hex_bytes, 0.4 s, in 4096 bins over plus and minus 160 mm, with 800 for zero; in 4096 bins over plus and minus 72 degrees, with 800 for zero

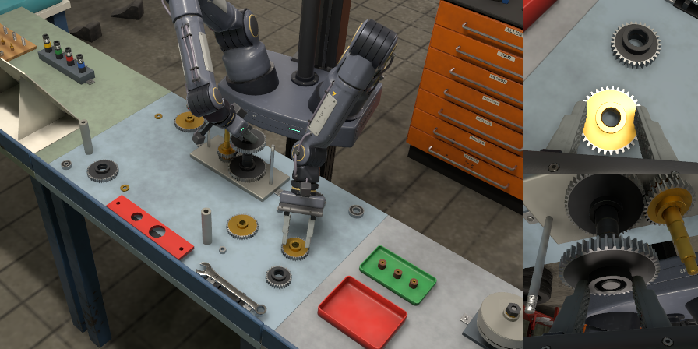R -4 1097 1351, 47 78 40, -64 0 77, 42. L 127 1212 1070, -11 79 -60, -98 0 18, 48. Base. Camera 1246, 2 68 74, 100 -3 0

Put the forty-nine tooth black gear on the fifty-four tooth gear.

9977FBA01800800800B487EC80B81D8047FF7FB913800800800
